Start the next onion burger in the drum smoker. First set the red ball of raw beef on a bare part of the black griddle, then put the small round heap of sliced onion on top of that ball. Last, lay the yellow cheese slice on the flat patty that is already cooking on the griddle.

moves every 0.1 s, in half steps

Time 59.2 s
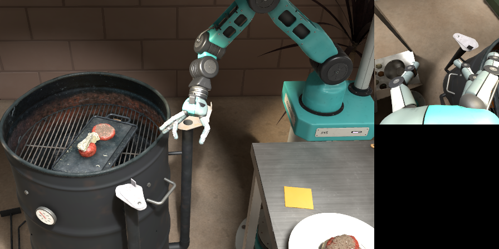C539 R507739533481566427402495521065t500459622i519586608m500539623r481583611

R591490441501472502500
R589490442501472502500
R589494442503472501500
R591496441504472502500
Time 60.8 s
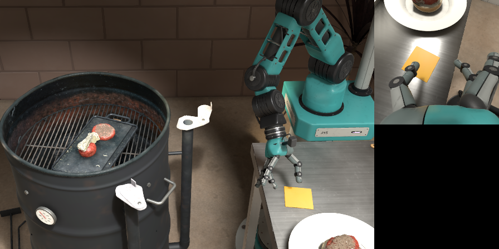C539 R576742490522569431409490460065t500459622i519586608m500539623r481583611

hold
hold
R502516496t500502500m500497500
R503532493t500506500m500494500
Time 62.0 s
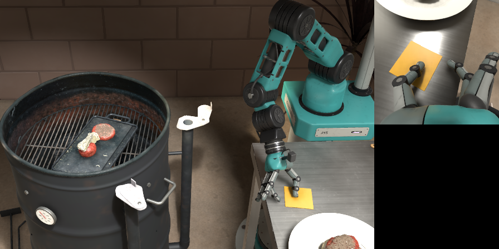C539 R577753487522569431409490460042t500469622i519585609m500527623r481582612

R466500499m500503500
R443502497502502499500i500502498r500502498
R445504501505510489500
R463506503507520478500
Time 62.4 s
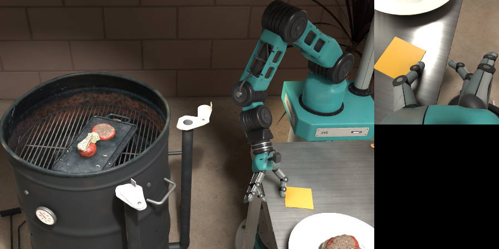C539 R567754487523570432406496465044t500470622i519585610m500529623r481580614

R472506505507526474500
R475506505507528474500r500504497
R477508506509528474500
R480508506509526474500
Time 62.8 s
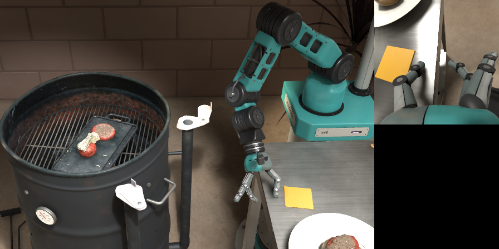C539 R562755488522569431402514483044t500470622i519585610m500529623r481582612

R480506506508526473500r500503497
R483506507508526473500r500503497
R487506506509526474500r500503497
R487506506508526476500
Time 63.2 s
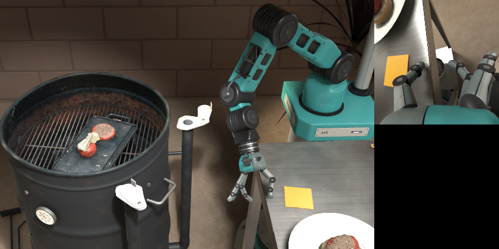C539 R558757489522570432407536506044t500470622i519585610m500529623r481583612

R490506507507526474500
R493506507508526473500
R497504507508526473500
R499504506508526473500
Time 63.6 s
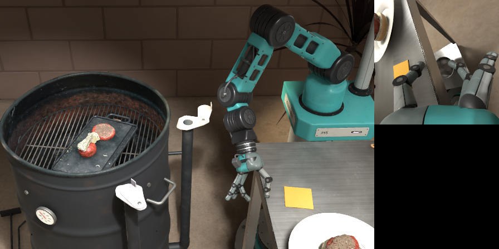C539 R557758491522569431417550523044t500470622i519585610m500529623r481583611

R502504506509526474500
R502504506508524476500
R502502503504516485500
hold
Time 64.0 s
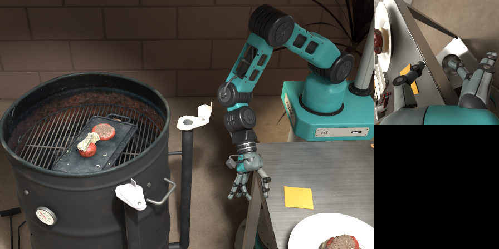C539 R557758492522569431432561540044t500470622i519585610m500529623r481583611

hold
hold
R498494497496488512500
R497486495493478522500
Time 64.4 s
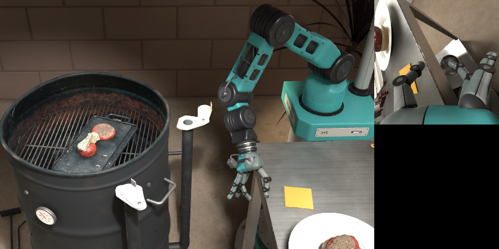C539 R557758492522569431428559537044t500470622i519585610m500529623r481583611

R498484494491474526500
R500484493492474527500
R504486492492472527500
R507488493492472527500
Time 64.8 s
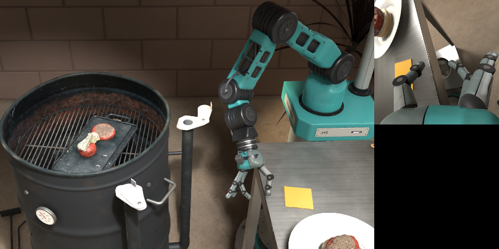C539 R557754490522569431411543514044t500470622i519585610m500529623r481583611

R508490494492474527500
R511492495492474527500
R513494494492474524500
R514494493492474524500
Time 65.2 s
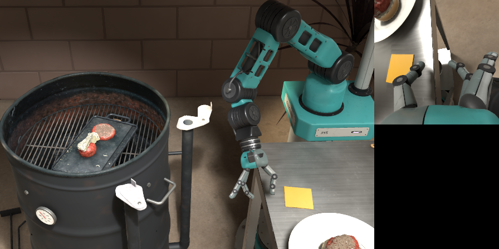C539 R560753489523569432403525494044t500470622i519585610m500529623r481583611

R517494493492474527500
R520494494492474527500
R523492494492474527500
R525492495492474527500
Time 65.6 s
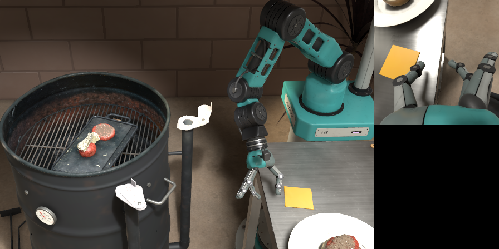C539 R564751487522569432404504474044t500470622i519585610m500529623r481583611

R528492495491474526500
R528494495492476524500
R532498498496484515500
R536502500
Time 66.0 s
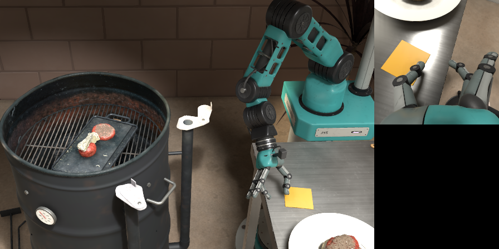C539 R571750487522569431409490460044t500470622i519585610m500529623r481583611

R534506501
R533510502
R523512502
R513514501
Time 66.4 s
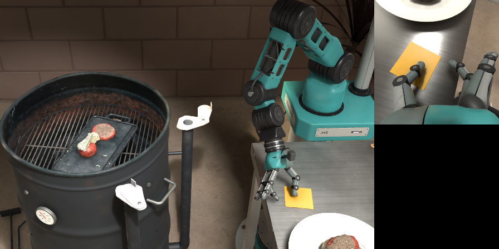C539 R577752487522569431409490460044t500470622i519585610m500529623r481583611

R506514501
R503510501
hold
R500504500
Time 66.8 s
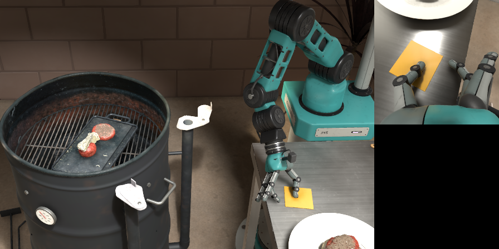C539 R578754487523569431409490460043t500470622i519585610m500529623r481583611

hold
Rt500499500
hold
R497502499
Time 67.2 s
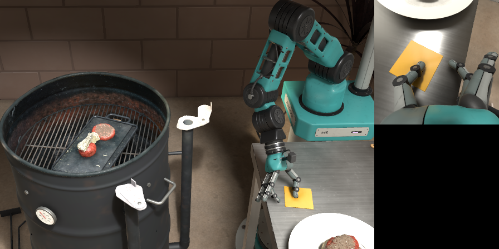C539 R578754487523569431409490460043t500470622i519585610m500529623r481583611

R487502499
R464502497t500499500
R443504497500502500500
R445506501503512491500
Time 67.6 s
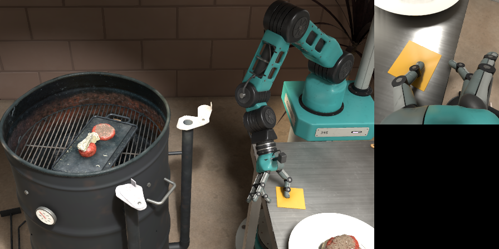C539 R571754487523569431409491460045t500469622i519585610m500529623r481583611

R459508504508522480500
R467510505509526474500
R473510506507526474500t500502500
R476510507507526474500
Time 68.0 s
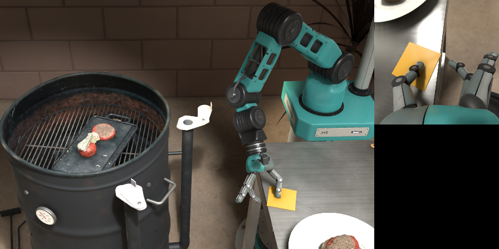C539 R563756488523569431403511479046t500468622i519585610m500529623r481583611

R476508507509528474500
R477508506509528474500t500503500
R480508506508528473500
R486508507508526473500t500503500
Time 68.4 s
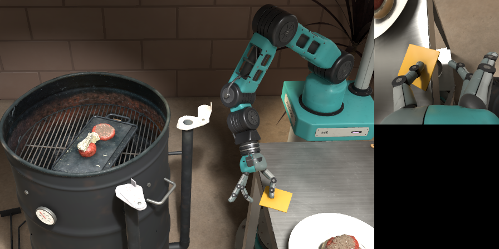C539 R559757489523569431405531500045t500469622i519585610m500529623r481583611

R487508506509526474500
R490508507509526474500t500503500
R493506507509526474500
R494506506509526474500
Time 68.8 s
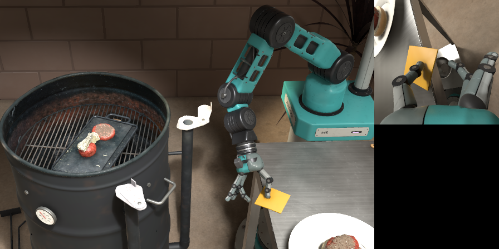C539 R557758490523569432413546518045t500469622i519585610m500529623r481583611

R496504505507526474500t500504500
R501504504507528474500
R503504505508526476500
R502502503506516484500
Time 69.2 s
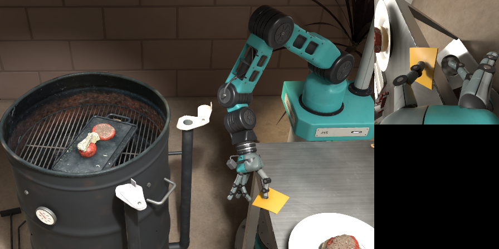C539 R557759492522569431431561539043t500471622i519585610m500529623r481583611

R501502502
hold
Rt500501499
hold
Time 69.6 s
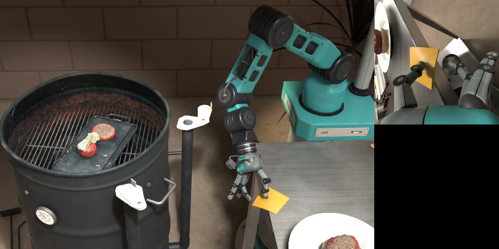C539 R557759492522569431432561540043t500471622i519585610m500529623r481583611

R502498499t500504500i500501499m500497500
R507492496t500505500m500495500
R508490494
R508492494t500505500m500495500
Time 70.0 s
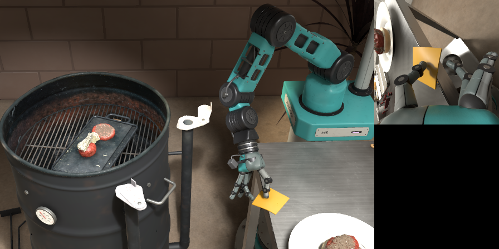C539 R559758491522569431432561540035t500475622i519585610m500525623r481583611

R505494497t500505500m500495500
R505496497t500505500m500495500
R506496498t500505500m500495500
Rt500505500m500495500
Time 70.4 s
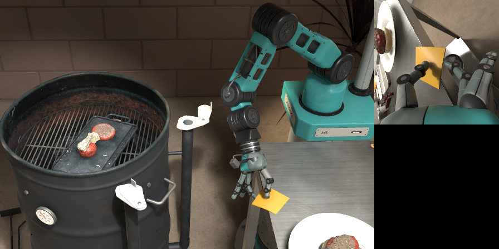C539 R560757491522569431432561540024t500480622i519585610m500519623r481583611

R503498498t500505500m500495500
R503498498t500505500m500495500
R503496498t500505500m500495500
R502496499t500505500m500495500
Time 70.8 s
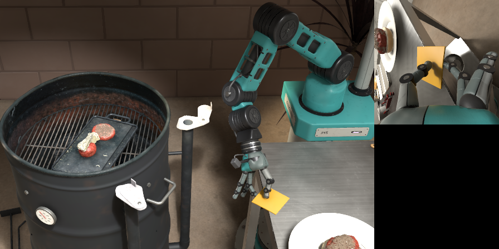C539 R560756490522569431432561540015t500485622i519585610m500514623r481583611

R502498499t500505500m500495500
R502498499t500505500m500495500
R503498498t500505500m500495500
Rt500505500m500494500
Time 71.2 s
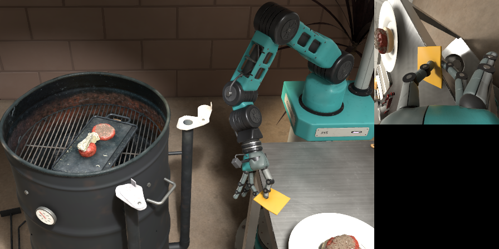C539 R561756490522569431432561540005t500489622i519585610m500509624r481584611

R502498499t500505500m500494500
Rt500505500m500493499
R500500500t500506500m500492499
Rt500503499m500493498
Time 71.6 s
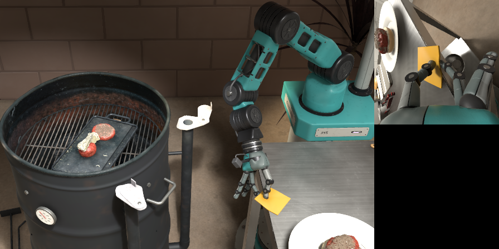C539 R561756490522569431432561540001t500491623i519584610m500508625r481584611

Rt500507497i500501499m500490495r500502498
R499496498499498503500t500511495i500499501m500484492r500499500
R497488499499494506500t500513494i500496503m500481490r500497503
R494478499498492508500t500513494i500494505r500495504
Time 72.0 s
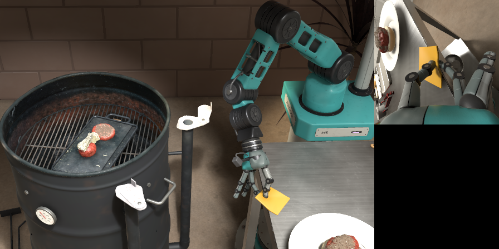C539 R561754490522569432429560537000t500492623i519582612m500506624r481580614

R491468501496488512500i500494504r500496503
R490460499496486515500i500495504r500496503
R488454501494484516500i500495504r500497502
R490456499494484516500i500494504r500497502
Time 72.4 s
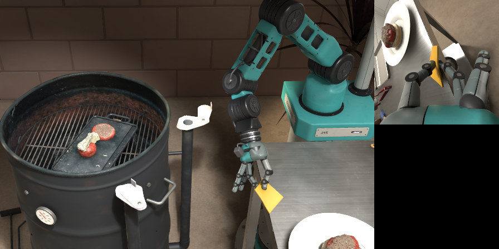C539 R558745490522569431419552527000t500492623i519576617m500506624r481576617

R490462499495486513500i500497502
R494474499497490509500r500498501
Ri500499500r500498501
R500498500r500498501
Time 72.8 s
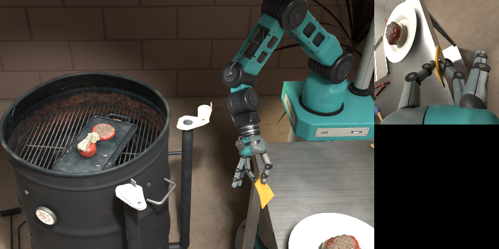C539 R557741490522569431415548521000t500492623i519572619m500506624r481573618

Ri500499501r500497502
Ri500496502r500497502
Ri500497502
Ri500499500r500499500
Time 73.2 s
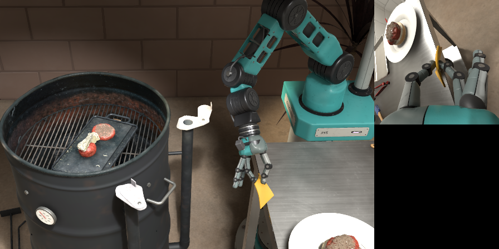C539 R557741490522569431415548521000t500492623i519570620m500506624r481570620

Ri500499500
R497500502
R483500514501506502500i500498501r500498501
R467500530501516502500i500497501r500496502
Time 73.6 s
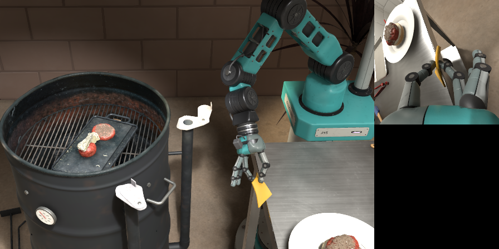C539 R555741492519570431415548524000t500492623i519568621m500506624r481569620

R451500545501524502500
R439500556501528502500
R431500563503532501500i500499501
R426500569504534502500r500499500
